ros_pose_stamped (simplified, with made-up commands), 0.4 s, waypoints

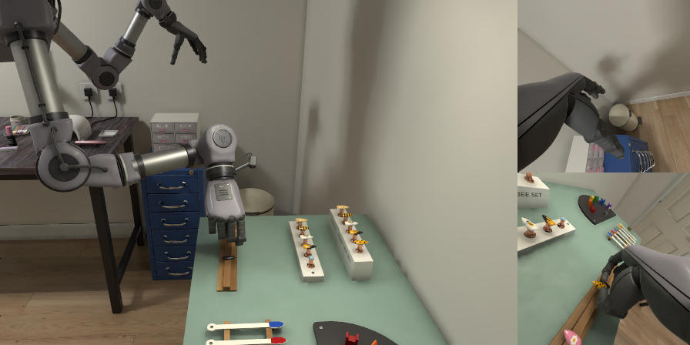R 342 -510 839, -1 -1 -100, -27 -96 1, 2, tips 15 33 108, 22 56 110, 5 44 70, -11 40 62, -27 38 56. L 522 215 1115, 0 0 -100, -100 0 0, 96, tips 15 12 123, 26 -105 124, 5 -106 125, -16 -106 122, -40 -102 103. Base. Camera 36 -1140 1331, 46 78 -42, 87 -50 2
right_pose: {position: {x: 0.3416, y: -0.5103, z: 0.8386}, orientation: {x: 0.991, y: -0.134, z: -0.004, w: 0.005}}
right_gripper: {position: 0.0017}
right_thumb: {thumb_x: 0.0152, thumb_y: 0.0331, thumb_z: 0.1084}
right_index: {index_x: 0.0217, index_y: 0.0559, index_z: 0.1097}
right_middle: {middle_x: 0.0050, middle_y: 0.0435, middle_z: 0.0696}
right_ring: {ring_x: -0.0114, ring_y: 0.0404, ring_z: 0.0625}
right_little: {little_x: -0.0271, little_y: 0.0378, little_z: 0.0563}
left_pose: {position: {x: 0.5223, y: 0.2149, z: 1.1154}, orientation: {x: 0.707, y: -0.707, z: 0.000, w: 0.000}}
left_gripper: {position: 0.0960}
left_thumb: {thumb_x: 0.0150, thumb_y: 0.0120, thumb_z: 0.1231}
left_index: {index_x: 0.0259, index_y: -0.1054, index_z: 0.1244}
left_middle: {middle_x: 0.0050, middle_y: -0.1062, middle_z: 0.1253}
left_ring: {ring_x: -0.0161, ring_y: -0.1064, ring_z: 0.1217}
left_little: {little_x: -0.0397, little_y: -0.1020, little_z: 0.1032}
base: {forward: 0.0000, left: 0.0000, turn_left: 0.000}

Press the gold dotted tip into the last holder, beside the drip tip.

right_pose: {position: {x: 0.3967, y: -0.5756, z: 0.8608}, orientation: {x: 0.978, y: -0.208, z: -0.002, w: -0.004}}
right_gripper: {position: 0.0003}
right_thumb: {thumb_x: 0.0159, thumb_y: 0.0357, thumb_z: 0.1074}
right_index: {index_x: 0.0217, index_y: 0.0540, index_z: 0.1084}
right_middle: {middle_x: 0.0050, middle_y: 0.0435, middle_z: 0.0701}
right_ring: {ring_x: -0.0114, ring_y: 0.0413, ring_z: 0.0618}
right_little: {little_x: -0.0271, little_y: 0.0378, little_z: 0.0565}
left_pose: {position: {x: 0.5226, y: 0.2150, z: 1.1154}, orientation: {x: 0.707, y: -0.707, z: 0.000, w: 0.000}}
